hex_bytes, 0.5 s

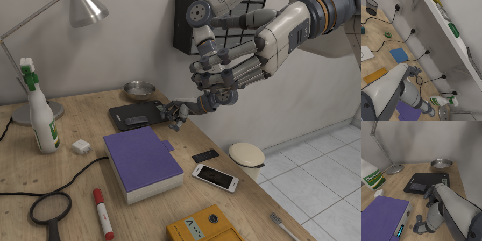R -24 408 635, -63 69 -35, -48 1 88, 30, tips 16 16 107, 16 78 108, 6 43 75, -10 40 66, -21 39 60. L 48 79 354, -88 27 40, 27 -42 87, 96, tips 15 12 123, 21 -106 124, 4 -106 125, -13 -107 122, -28 -104 102. Camera 1365, 4 52 85, 100 -7 0

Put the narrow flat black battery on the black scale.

4EC3D06447F56017FCB01800800800800800800800800800800800800800800800800800800800800800000800800800800800800800800800800800800800800800
